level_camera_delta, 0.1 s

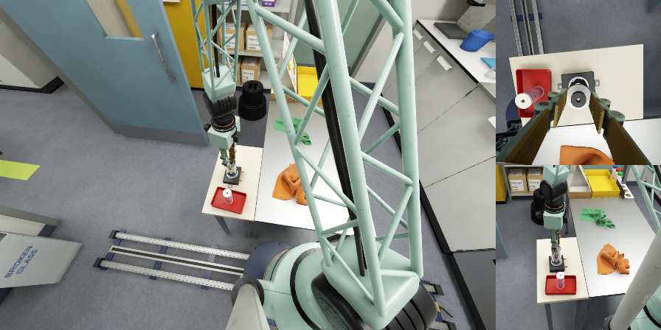R -90 687 454, 0 100 0, 37 0 93, 49. Camera 870, 0 85 52, 100 0 0

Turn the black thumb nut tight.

R501484500500500500536
